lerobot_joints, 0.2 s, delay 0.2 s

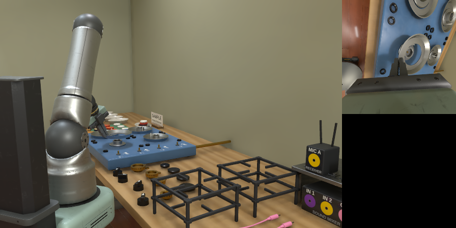R joints -13 30 25 110 -62 40 10, 549 222 969, 46 -16 -87, 82 -29 49, 2. Torso joints 535. Base. Camera -657 -598 1307, 91 38 -17, 38 -93 -1
{"j1.pos": -12.7, "j2.pos": 29.7, "j3.pos": 24.6, "j4.pos": 110.0, "j5.pos": -61.6, "j6.pos": 40.0, "j7.pos": 9.9, "grip.pos": 2, "t1.pos": 535.1, "forward.pos": 0.0, "left.pos": 0.0, "turn_left.pos": 0.0}

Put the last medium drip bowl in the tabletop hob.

{"j1.pos": -14.2, "j2.pos": 31.6, "j3.pos": 23.1, "j4.pos": 110.0, "j5.pos": -64.1, "j6.pos": 39.4, "j7.pos": 12.7, "grip.pos": 0, "t1.pos": 535.1, "forward.pos": 0.0, "left.pos": 0.0, "turn_left.pos": 0.0}
